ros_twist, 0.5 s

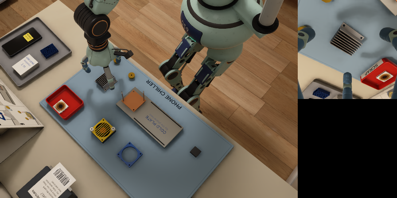R 470 69 82, 0 0 -100, 93 37 0, 110, tips 0 -63 147, 54 32 147, -54 32 146. Base. Camera 602 598 888, -23 -40 -89, -86 51 -1

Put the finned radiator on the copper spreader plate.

twist: {linear: {x: 0.003, y: -0.011, z: -0.018}, angular: {x: 0.01, y: 0.01, z: -0.17}}
gripper: {position: 0.108}
thumb: {thumb_x: 0.000, thumb_y: 0.004, thumb_z: 0.000}
index: {index_x: -0.005, index_y: -0.003, index_z: 0.000}
middle: {middle_x: 0.006, middle_y: -0.004, middle_z: -0.001}
cmd_vel: {linear: {x: 0.000, y: 0.000}, angular: {z: 0.000}}
